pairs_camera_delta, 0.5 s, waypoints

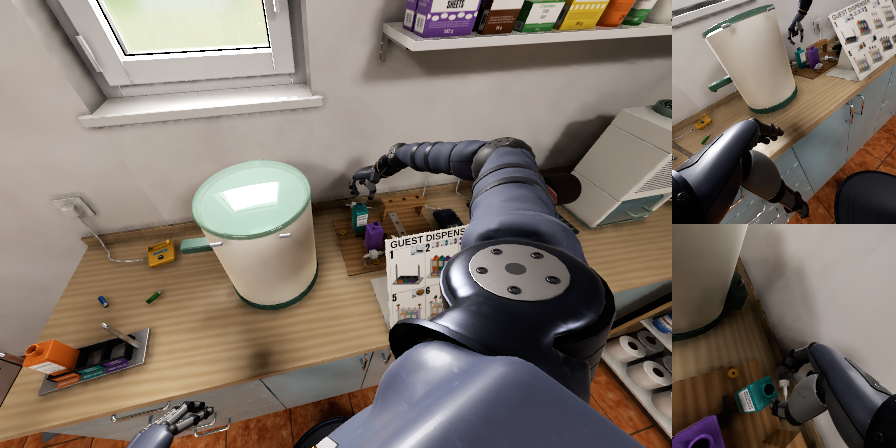R 93 -98 909, 0 68 73, -79 -45 42, 36, tips 15 22 124, 24 73 125, 6 73 125, -10 40 66, -22 39 60. L -261 415 472, 33 59 74, -7 80 -60, 96, tips 15 12 123, 21 -106 124, 4 -106 125, -13 -107 122, -28 -104 102. Base. Head -44 47. Camera 776, 0 -68 -73

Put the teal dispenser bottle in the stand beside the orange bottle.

R: position x=-3 y=+28 z=+29 grip=+1 thumb thumb_x=+0 thumb_y=+0 thumb_z=+0 ring ring_x=+0 ring_y=-1 ring_z=+0 little little_x=+0 little_y=+0 little_z=+0 | L: position x=+0 y=+0 z=+0
